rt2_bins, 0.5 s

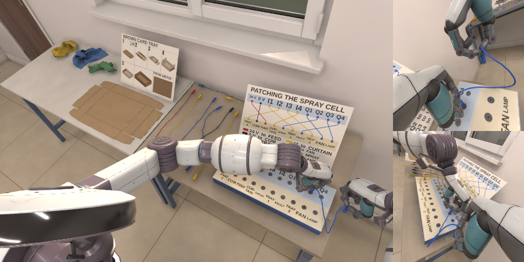R 673 -433 150, -14 11 -98, 71 70 -2, 0, tips 24 45 134, 28 65 136, 9 55 79. L 727 -313 82, -3 -5 -100, -71 71 -1, 0, tips 24 -47 131, 28 -64 134, 9 -56 79. Base. Camera 165 -299 1084, 46 43 -78, 54 -83 -14

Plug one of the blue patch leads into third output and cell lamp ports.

0 128 128 128 128 128 128 255 128 128 128 128 128 128 128 128 128 128 128 131 128 128 128 255 128 128 128 128 128 128 128 128 128 128 128 128
